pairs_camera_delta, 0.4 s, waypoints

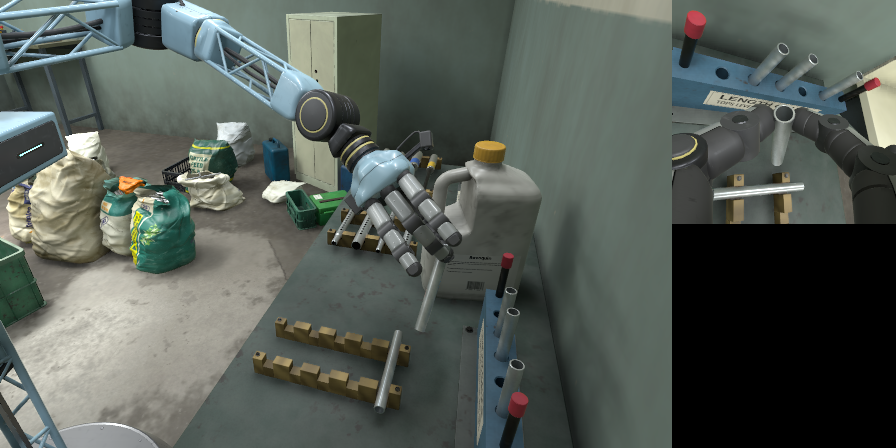R 151 36 609, 59 76 -27, -36 -5 -93, 9, tips 0 -18 175, 30 95 176, 0 14 177, -30 99 175. Camera 1364, 0 -87 -49

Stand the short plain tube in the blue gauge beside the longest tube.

position x=+76 y=-21 z=-21 rotation rx=+14.5 ry=+21.8 rz=-4.5 grip=-9 thumb thumb_x=+0 thumb_y=+26 thumb_z=-13 index index_x=+0 index_y=+0 index_z=+0 middle middle_x=+0 middle_y=-40 middle_z=-23 ring ring_x=+0 ring_y=+0 ring_z=+0
